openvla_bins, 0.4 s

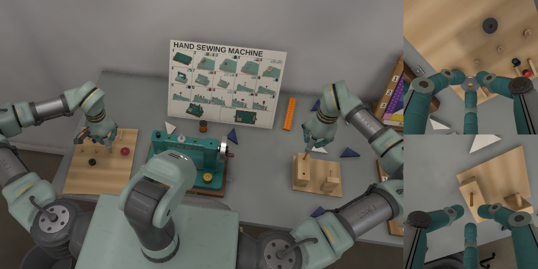R 357 32 1059, -1 56 83, 45 74 -50, 22, tips 0 -19 146, 17 10 146, -16 9 146. L -329 26 1133, -1 56 83, -100 -8 4, 19, tips 0 17 146, 15 -9 146, -16 -9 146. Base. Camera 1047, 1 -56 -83

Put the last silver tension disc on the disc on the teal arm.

128 128 128 128 128 128 39 128 128 128 128 128 128 128 128 128 186 110 80 127 139 142 8 128 128 128 128 128 128 128 128 128 128 128 128
